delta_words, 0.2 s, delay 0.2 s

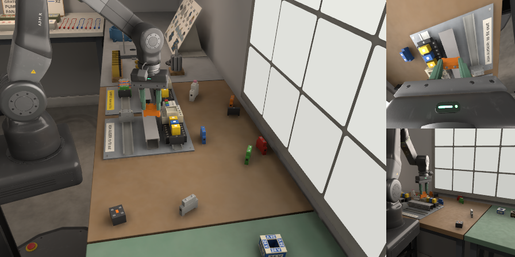R -122 512 936, 0 100 -1, -100 0 2, 37. Base. Camera 1494, 2 54 84, 100 -3 0

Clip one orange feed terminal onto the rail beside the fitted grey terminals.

R left 76 down 27 away 52 tipaway 1 ccw 9 close 10 B500500500
